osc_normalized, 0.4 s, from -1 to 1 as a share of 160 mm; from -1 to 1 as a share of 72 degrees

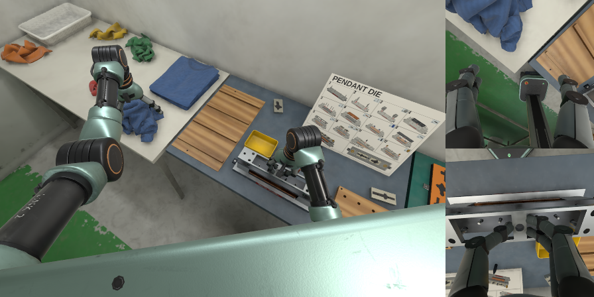R 387 -263 119, 3 3 -100, 64 77 4, 17, tips 0 -17 145, 12 16 146, -12 16 146. L 658 237 218, 0 0 -100, 0 -100 0, 126, tips 0 75 145, 12 -74 147, -12 -74 147. Base. Camera 122 -10 807, 50 -7 -87, -14 -99 0

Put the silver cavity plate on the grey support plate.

[0.001, -0.001, -0.028, -0.002, -0.002, 0.002, 0.97, 0.000, 0.000, 0.000, 0.000, 0.000, 0.000, 0.000, 0.000, 0.000, 0.000, 0.000, 0.000, 0.000, 0.000, 0.000, -1.00, 0.000, 0.000, 0.000, 0.000, 0.000, 0.000, 0.000, 0.000, 0.000, 0.000, 0.000, 0.000]
